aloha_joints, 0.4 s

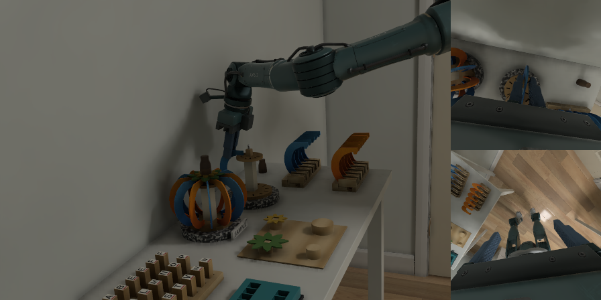R joints 113 29 -81 111 -64 101 -94, 345 -72 406, 0 0 -100, 0 -100 0, 110. L joints 56 62 -58 69 67 -73 40, 530 531 126, 21 14 -97, 58 -82 1, 13. Torso joints 464. Base. Camera -688 1134 518, 87 -42 -27, -46 -89 -8
[0.971, 1.089, -1.016, 1.196, 1.167, -1.277, 0.690, 0.12, 1.969, 0.513, -1.417, 1.943, -1.113, 1.755, -1.640, 1.00, 0.464, 0.000, 0.000, 0.000]

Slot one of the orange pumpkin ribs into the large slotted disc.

[0.976, 1.183, -0.985, 1.488, 1.169, -1.405, 0.879, 0.12, 1.969, 0.513, -1.418, 1.942, -1.113, 1.755, -1.640, 1.00, 0.464, 0.000, 0.000, 0.000]
